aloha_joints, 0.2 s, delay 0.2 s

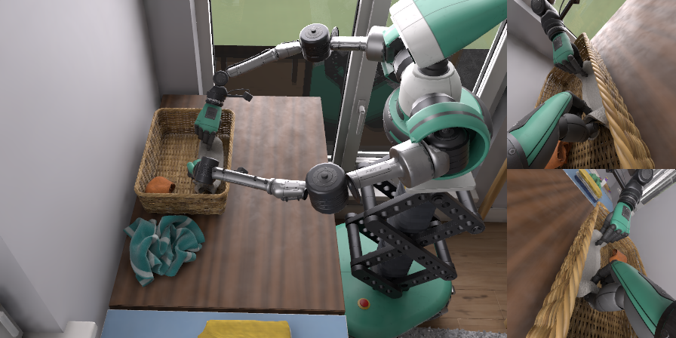R joints 89 26 -100 46 132 -51 -82, 656 -138 39, 18 4 -98, 15 99 6, 0, tips 17 43 124, 18 64 126, 7 45 63, -10 43 56, -22 42 51. L joints 82 20 -85 45 116 -52 -73, 654 53 40, 16 -3 -99, -17 98 -6, 0, tips 17 -44 124, 18 -63 126, 6 -45 63, -10 -43 56, -22 -42 51. Torso joints 228. Base. Camera 465 1027 1141, 3 -69 -72, -100 -4 0
[1.430, 0.342, -1.483, 0.780, 2.026, -0.916, -1.283, 0.00, 0.017, -0.044, 0.124, 0.018, -0.063, 0.126, 0.006, -0.045, 0.063, -0.010, -0.043, 0.056, -0.022, -0.042, 0.051, 1.546, 0.447, -1.744, 0.809, 2.308, -0.892, -1.436, 0.00, 0.017, 0.043, 0.124, 0.018, 0.064, 0.126, 0.007, 0.045, 0.063, -0.010, 0.043, 0.056, -0.022, 0.042, 0.051, 0.228, 0.000, 0.000, 0.000]

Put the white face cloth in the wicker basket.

[1.428, 0.355, -1.478, 0.783, 2.026, -0.923, -1.291, 0.25, 0.015, -0.017, 0.124, 0.015, -0.076, 0.126, 0.006, -0.043, 0.071, -0.010, -0.041, 0.063, -0.022, -0.040, 0.056, 1.543, 0.457, -1.738, 0.806, 2.306, -0.901, -1.446, 0.26, 0.015, 0.017, 0.124, 0.015, 0.076, 0.125, 0.007, 0.044, 0.071, -0.010, 0.041, 0.063, -0.021, 0.040, 0.057, 0.228, 0.000, 0.000, 0.000]
